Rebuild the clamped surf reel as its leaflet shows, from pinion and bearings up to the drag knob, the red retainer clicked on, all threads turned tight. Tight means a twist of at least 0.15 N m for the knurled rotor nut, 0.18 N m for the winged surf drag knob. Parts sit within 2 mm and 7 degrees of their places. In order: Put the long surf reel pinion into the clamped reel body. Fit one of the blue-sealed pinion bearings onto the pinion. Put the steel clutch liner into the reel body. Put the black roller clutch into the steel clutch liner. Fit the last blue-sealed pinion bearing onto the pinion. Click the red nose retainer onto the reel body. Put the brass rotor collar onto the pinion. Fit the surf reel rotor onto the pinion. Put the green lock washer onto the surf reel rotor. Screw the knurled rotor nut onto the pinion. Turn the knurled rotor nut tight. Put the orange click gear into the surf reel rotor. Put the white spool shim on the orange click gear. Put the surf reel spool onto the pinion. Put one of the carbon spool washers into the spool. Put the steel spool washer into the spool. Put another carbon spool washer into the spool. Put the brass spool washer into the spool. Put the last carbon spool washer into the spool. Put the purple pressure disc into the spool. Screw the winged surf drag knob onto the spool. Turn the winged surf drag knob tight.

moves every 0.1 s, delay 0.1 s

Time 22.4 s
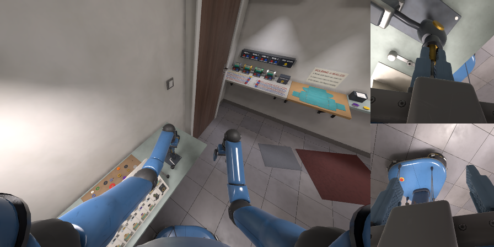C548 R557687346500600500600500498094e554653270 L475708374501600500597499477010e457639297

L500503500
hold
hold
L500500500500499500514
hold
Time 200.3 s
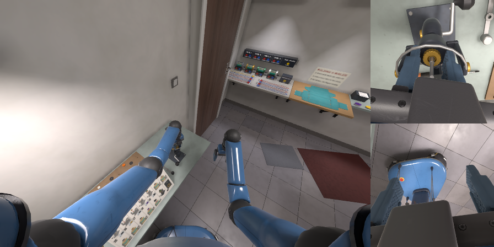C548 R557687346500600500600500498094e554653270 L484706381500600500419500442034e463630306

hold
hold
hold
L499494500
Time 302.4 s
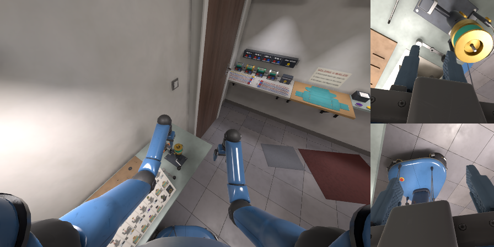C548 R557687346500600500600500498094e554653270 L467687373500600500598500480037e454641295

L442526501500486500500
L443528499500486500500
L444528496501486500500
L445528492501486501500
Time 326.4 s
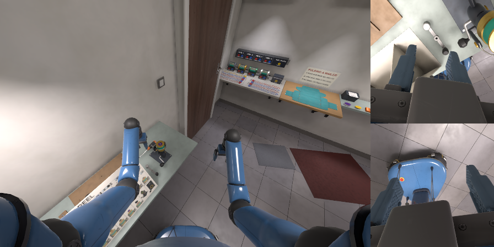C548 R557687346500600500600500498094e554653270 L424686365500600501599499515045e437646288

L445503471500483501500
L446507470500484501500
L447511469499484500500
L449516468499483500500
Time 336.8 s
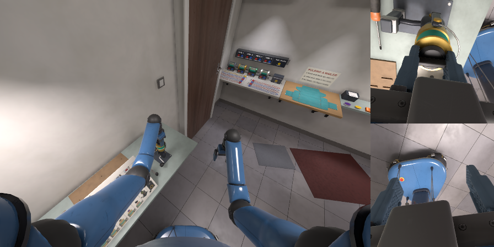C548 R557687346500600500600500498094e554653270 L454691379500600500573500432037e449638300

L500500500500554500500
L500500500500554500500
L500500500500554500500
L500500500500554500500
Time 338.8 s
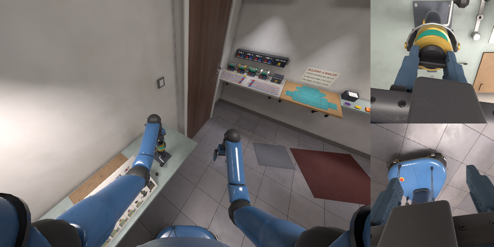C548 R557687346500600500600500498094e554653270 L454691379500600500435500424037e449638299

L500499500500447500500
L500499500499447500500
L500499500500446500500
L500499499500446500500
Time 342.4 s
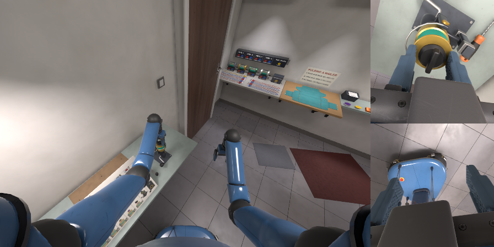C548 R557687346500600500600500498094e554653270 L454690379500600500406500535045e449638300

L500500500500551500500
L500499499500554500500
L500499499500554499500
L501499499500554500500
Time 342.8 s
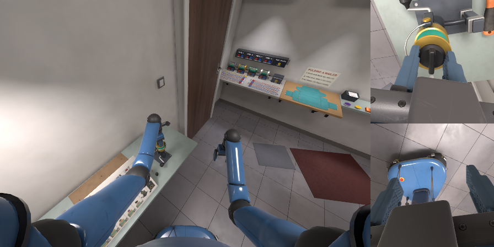C548 R557687346500600500600500498094e554653270 L454691379500600500455500589036e449638299

L501499499500554500500
L501499499500554500500
L501499499500554500500
L501499499500554500500
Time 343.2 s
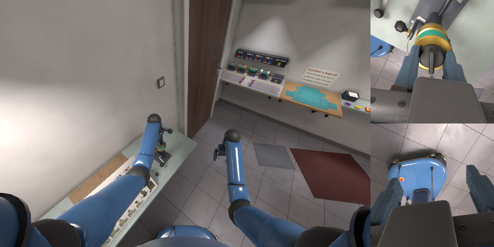C548 R557687346500600500600500498094e554653270 L454691379500600500536500593036e449638299

L500499499500554500500
L500499499500553500500
L500500499500553500500
L500500499500554500500
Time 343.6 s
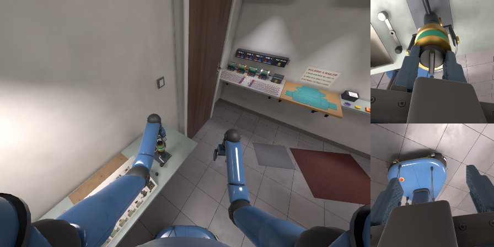C548 R557687346500600500600500498094e554653270 L454691379500600500593500537036e449638299

L500500499500554500500
L500499499499554500500
L500500499499554500500
L500500499500553500500
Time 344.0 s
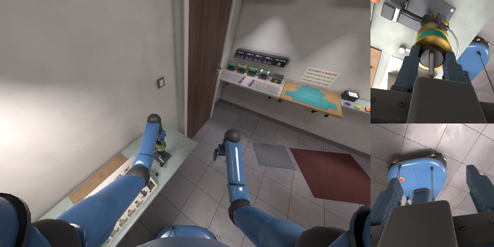C548 R557687346500600500600500498094e554653270 L454691379500600500590500457036e449638299

L500500499500554500500
L500499499500554500500
L500500499500554500500
L500500499500554500500
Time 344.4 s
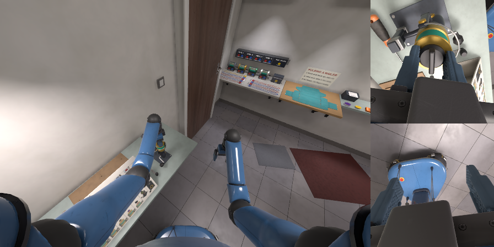C548 R557687346500600500600500498094e554653270 L454691379500600500529500404036e449638299

L500500499500554500500
L500500499500554500500
L500500499500553500500
L500500499500553500500
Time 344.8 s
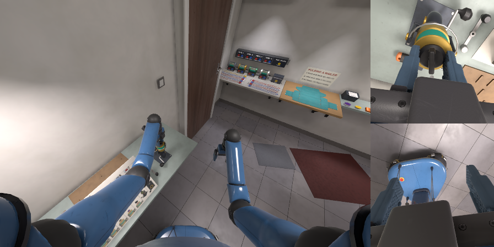C548 R557687346500600500600500498094e554653270 L454691379500600500449500414036e449638299

L500500499500554500500
L500500499500550500500
L500500499500531500500
L500500500500511500500
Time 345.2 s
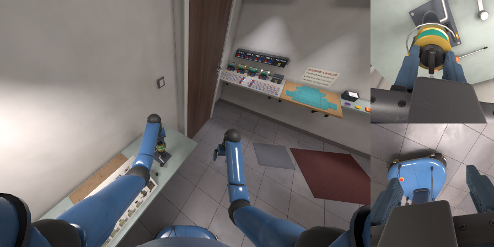C548 R557687346500600500600500498094e554653270 L454691379500600500403500476036e449638299

hold
hold
L500500499500496500510
L500500499500489500509
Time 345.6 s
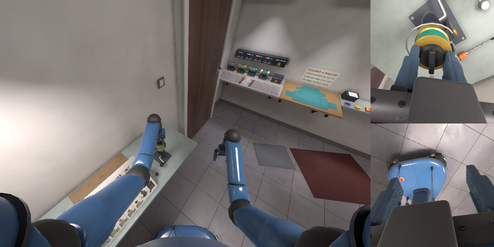C548 R557687346500600500600500498094e554653270 L454691379500600500401500486036e449638300

L500500499500472500500
L500500499500455500500
L500499500500447500500
L500499500500446500500
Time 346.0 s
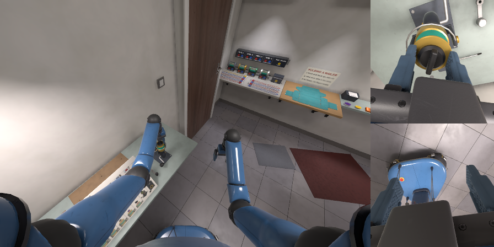C548 R557687346500600500600500498094e554653270 L454691379500600500415500447045e449638299

L500499500500447500500
L500499500500446500500
L500500500500446500500
L500500500500446500500
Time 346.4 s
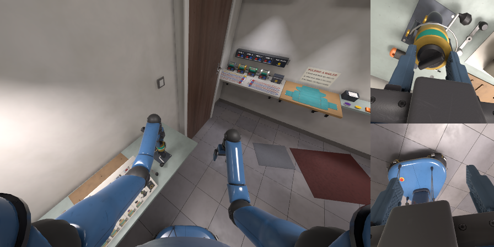C548 R557687346500600500600500498094e554653270 L454691379500600500482500402045e449638299

L500500500500446500500
L500499500500446500500
L500499500500446500500
L500499500500447500500
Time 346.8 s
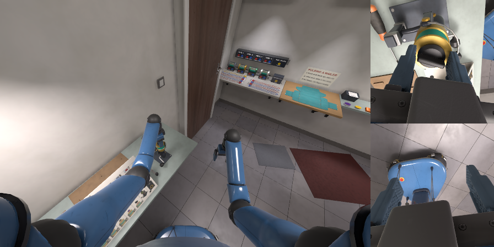C548 R557687346500600500600500498094e554653270 L454691379500600500560500420045e449638299

L500500500500447500500
L500500500500446500500
L500499500500446500500
L500499499500447500500
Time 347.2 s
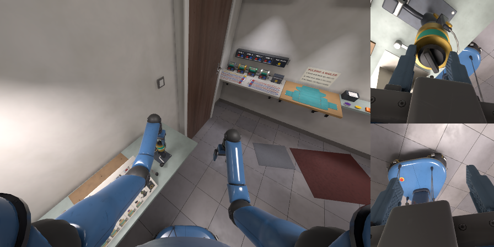C548 R557687346500600500600500498094e554653270 L454691379500600500600500490045e449638299

L500500499500447500500
L500500500500446500500
L500500500500446500500
L500500500501447500500
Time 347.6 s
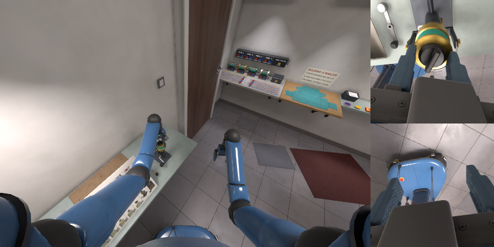C548 R557687346500600500600500498094e554653270 L454691379500600500575501567045e449638300

L500499500501446500500
L500499500500446500500
L500500499500446499500
L500500499500446500500
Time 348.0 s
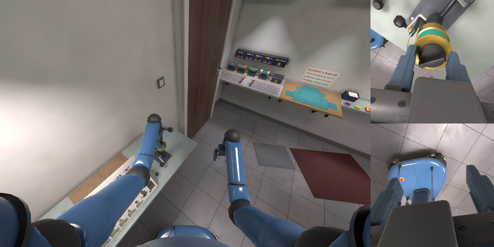C548 R557687346500600500600500498094e554653270 L454691379500600500502500600045e449638299

L500500500500446500500
L500499500500446500500
L500499500500447500500
L500499500500451500500
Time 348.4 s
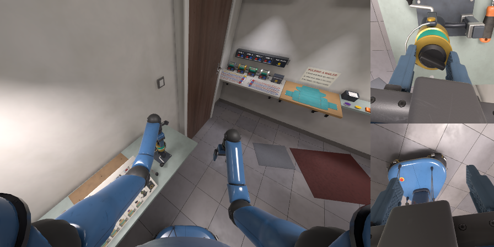C548 R557687346500600500600500498094e554653270 L454691379500600500427500568045e449638299

L500500500500469500500
hold
hold
hold
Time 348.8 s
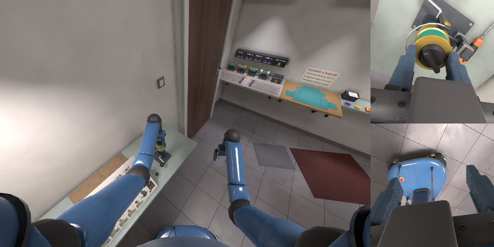C548 R557687346500600500600500498094e554653270 L454691379500600500404500527045e449638300

L500499500500504500483
L500500499500511500500
L500500499500528500500
L500500500500545500500
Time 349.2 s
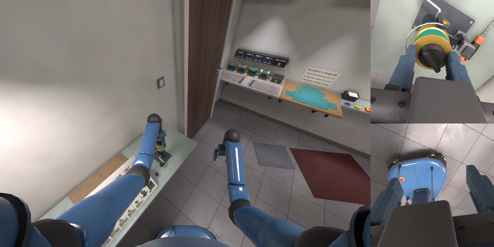C548 R557687346500600500600500498094e554653270 L454691379500600500406500535045e449638299

L501499500500552500500
L501499500500553500500
L501499500500554500491
L501499499500554500500
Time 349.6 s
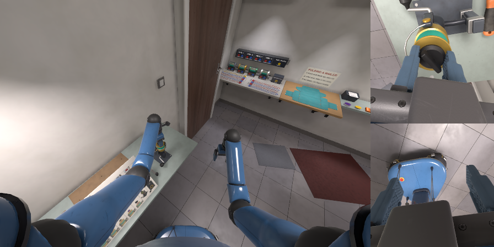C548 R557687346500600500600500498094e554653270 L454691379500600500455500589036e449638299

L501499499500554500500
L501499499500554500500
L501499499500554500500
L501499499500554500500
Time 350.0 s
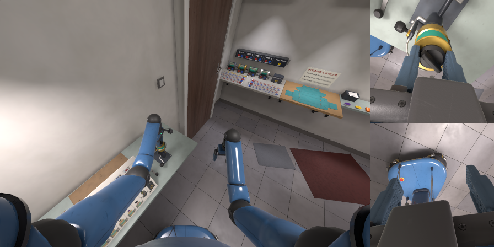C548 R557687346500600500600500498094e554653270 L454691379500600500535500594036e449638299

L501499499500554500500
L501499498499554500500
L501499498499554500500
L501499498499554500500
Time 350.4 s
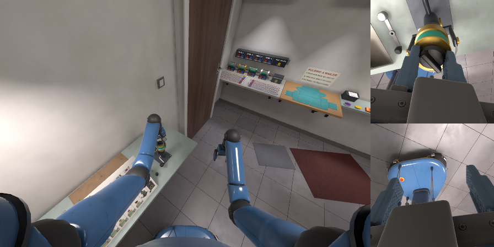C548 R557687346500600500600500498094e554653270 L454691379500600500593500537036e449638299

L500499498500553500500
L500499498500554500500
L500499498499554500500
L500499498499553500500
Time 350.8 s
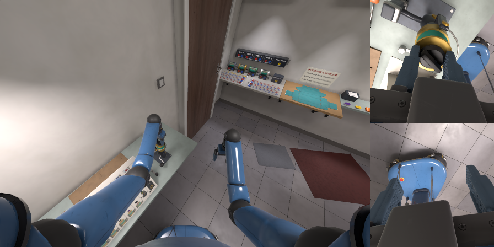C548 R557687346500600500600500498094e554653270 L454691379500600500590500457036e449638299

L500499498500554500500
L500499498500554500500
L499499499500554500500
L499499499500554500500
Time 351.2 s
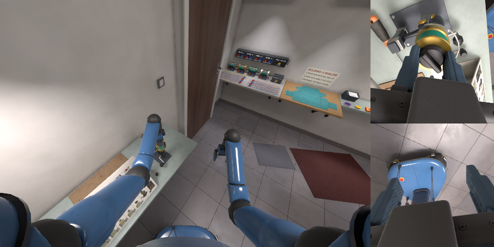C548 R557687346500600500600500498094e554653270 L454691379500600500529500404036e449638299

L499499499500553500500
L499499499500553500500
L499499499500554500500
L499499500500554500500
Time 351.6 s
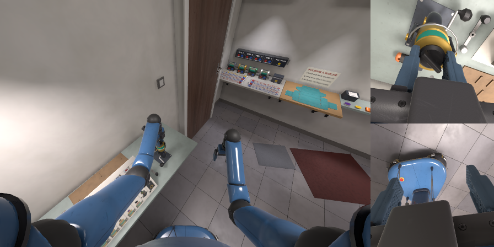C548 R557687346500600500600500498094e554653270 L454691379500600500450500414036e448638299

L500499500501553500500
L500499500501550500500
L500499500500531500500
L500499500500511500500
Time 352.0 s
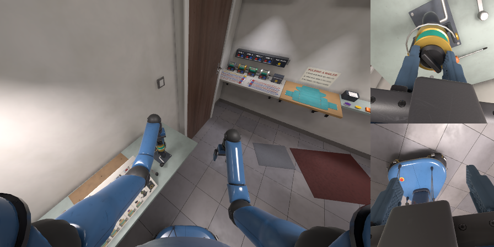C548 R557687346500600500600500498094e554653270 L454691379500600500403500476036e449638299

hold
hold
L500499500500496500510
L500499500500489500509
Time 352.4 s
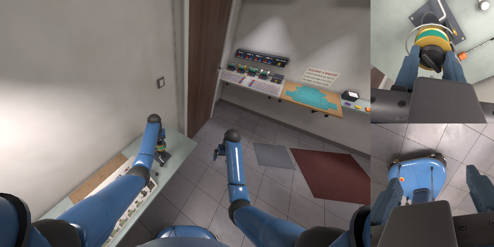C548 R557687346500600500600500498094e554653270 L454691379500600500401500486036e449638299

L500499500500472500500
L500499500500455500500
L500500500500448500500
L500500499500446500500
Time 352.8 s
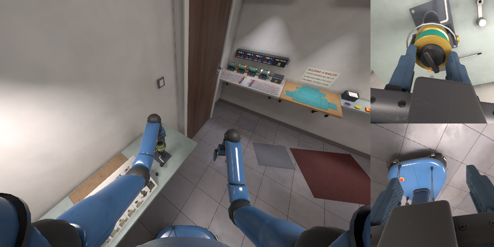C548 R557687346500600500600500498094e554653270 L454691379500600500415500447045e449638299

L500500499500446500500
L500500500500446500500
L500500500500446500500
L500500500500446500500
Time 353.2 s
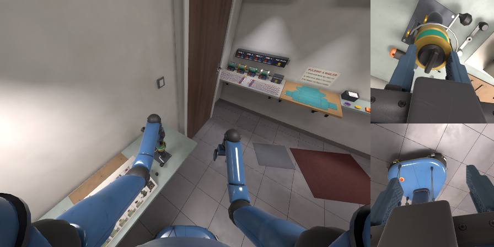C548 R557687346500600500600500498094e554653270 L454691379500600500482500402045e449638299

L500500499500447500500
L500499499500447500500
L500499500500446500500
L500500500500446500500
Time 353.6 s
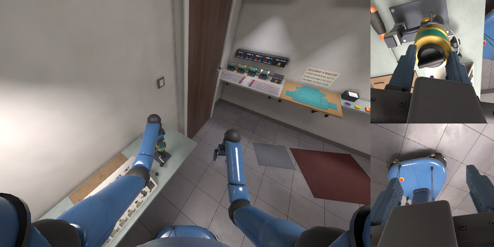C548 R557687346500600500600500498094e554653270 L454691379500600500560500420045e449638299

L500500500500447500500
L500500500500447500500
L500499500500446500500
L500499499500446499500
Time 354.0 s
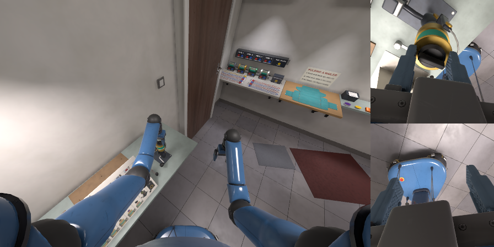C548 R557687346500600500600500498094e554653270 L454691379500600500599500490045e449638299

L500499499500446499500
L500500500500446500500
L500500500500446500500
L500500500500447500500
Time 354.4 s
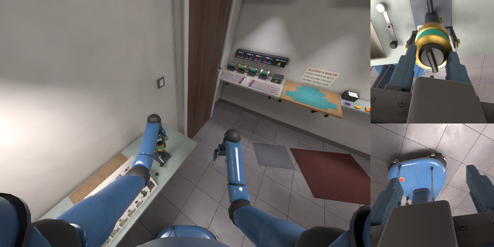C548 R557687346500600500600500498094e554653270 L454691379500600500575500567045e449638299

L500500500500447500500
L500499500500446500500
L500499500500446500500
L500499500500446500500
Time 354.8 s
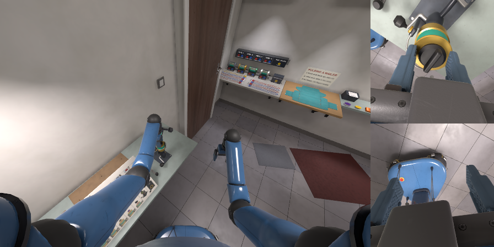C548 R557687346500600500600500498094e554653270 L454691379500600500501500600045e449638299

L500500499500446500500
L500500499500447500500
L500500500500447500500
L500499500500450500500
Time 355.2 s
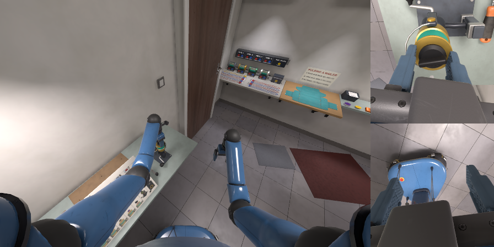C548 R557687346500600500600500498094e554653270 L454691379500600500427500569045e449638299

L500499500500469500500
hold
L500500500500498500500
hold
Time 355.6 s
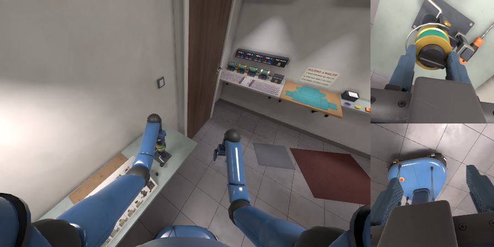C548 R557687346500600500600500498094e554653270 L454691379500600500404500527045e449638300

hold
L500500500500505500483
L500500499500512500500
L500499499501528500500
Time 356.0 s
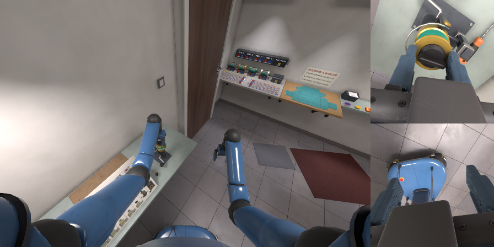C548 R557687346500600500600500498094e554653270 L454691379500600500405500530045e449638300

L500499500501545500500
L501499500500552500500
L501499500500553500500
L501499500500554500500
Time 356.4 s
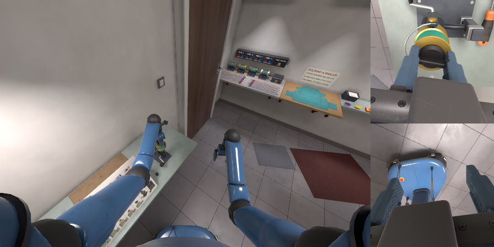C548 R557687346500600500600500498094e554653270 L454691379500600500438500578037e449638299

L501499499500554500500
L501500499500554500500
L501500499500554500500
L501500499500554500500
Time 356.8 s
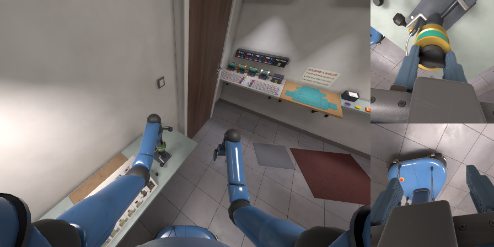C548 R557687346500600500600500498094e554653270 L454691379500600500515500599037e449638299

L501499499500554500500
L501499499500554500500
L501500498500554500500
L501500498500553500500
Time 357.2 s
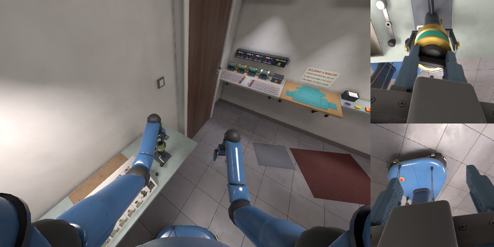C548 R557687346500600500600500498094e554653270 L454691379500600500583500555037e449638299

L501500498500553500500
L501500498500554500500
L500500498500554500500
L500500498500554500500
